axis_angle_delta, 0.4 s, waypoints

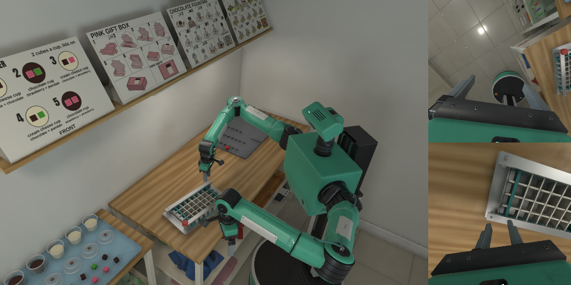R 521 -313 106, -1 1 -100, 57 82 0, 35. L 587 274 320, 0 0 -100, 0 -100 0, 110. Base. Camera 841 994 1329, -21 -78 -59, -97 25 2

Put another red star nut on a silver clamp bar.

right position: -8.3 -12.5 0.0; rotation: 0.01 0.00 1.00 24.5
left position: 0.0 0.0 0.0
base: 0.0 0.0 0.0
